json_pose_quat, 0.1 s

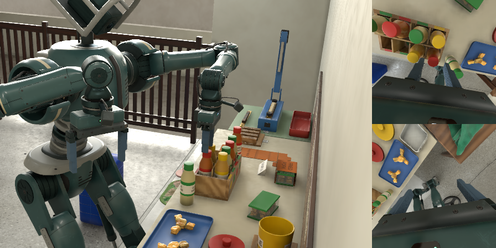R 359 -311 259, -1 -1 -100, -35 -94 1, 110. L 399 130 163, 0 -1 -100, 27 -96 1, 48. Base. Camera 1011 -1000 703, -49 80 -35, 84 54 5
{"right": {"position": [0.359, -0.311, 0.259], "rotation": [0.004, 0.984, -0.177, -0.002], "gripper": 0.110}, "left": {"position": [0.399, 0.130, 0.163], "rotation": [0.003, 0.990, 0.138, 0.000], "gripper": 0.048}, "base": [0.000, 0.000, 0.000]}

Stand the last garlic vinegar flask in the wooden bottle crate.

{"left": {"position": [0.397, 0.100, 0.192], "rotation": [0.002, 0.991, 0.137, -0.001]}}
